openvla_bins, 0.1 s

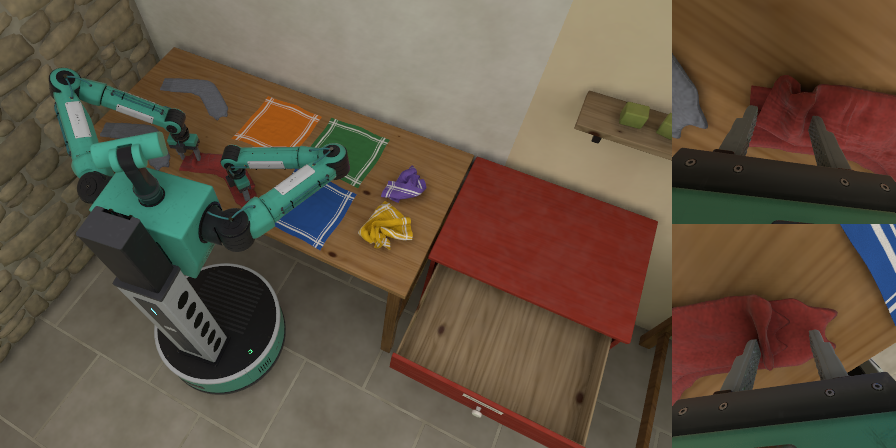R -360 -124 1914, 3 53 85, 49 73 -47, 55. L -597 -276 2014, 4 52 85, 99 8 -9, 58. Base. Camera 2385, -4 -52 -85

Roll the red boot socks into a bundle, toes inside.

128 125 122 128 128 128 127 127 123 121 128 128 128 137 128 128 128
